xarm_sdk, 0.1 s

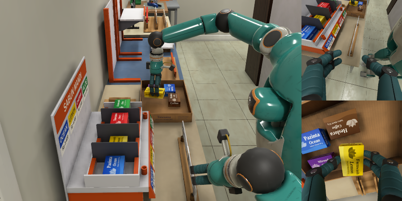R 431 -545 73, -1 0 -100, 24 97 0, 51, tips 0 -33 145, 12 34 147, -12 34 147. L 319 166 203, 13 -74 -66, -98 -17 1, 49, tips 0 34 146, 12 -33 147, -12 -33 147. Base. Camera 462 712 683, 0 -88 -47, -100 1 -1
right.set_servo_cartesian([430.7, -544.6, 72.9, -179.9, -0.4, 166.4])
right.set_gripper_position(341)
right.move_thumb(0.0, -33.5, 145.3)
right.move_index(11.5, 34.2, 146.5)
right.move_middle(-11.5, 34.2, 146.8)
left.set_servo_cartesian([318.6, 165.5, 203.0, 179.5, -48.6, -79.7])
left.set_gripper_position(333)
left.move_thumb(0.0, 34.0, 145.7)
left.move_index(11.5, -32.6, 146.8)
left.move_middle(-11.5, -32.6, 146.8)
base.move(0.0, 0.0, 0.0)

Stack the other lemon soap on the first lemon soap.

right.set_servo_cartesian([438.3, -517.7, 107.9, -179.9, -0.4, 159.9])
right.set_gripper_position(243)
right.move_thumb(0.0, -25.4, 143.9)
right.move_index(11.5, 28.0, 145.6)
right.move_middle(-11.5, 27.4, 145.9)
left.set_servo_cartesian([318.6, 165.8, 202.8, 179.4, -48.6, -79.6])
left.set_gripper_position(336)
left.move_thumb(0.0, 34.5, 146.0)
left.move_index(11.5, -33.5, 146.8)
left.move_middle(-11.5, -33.5, 146.8)
base.move(-0.2, -0.2, 0.0)
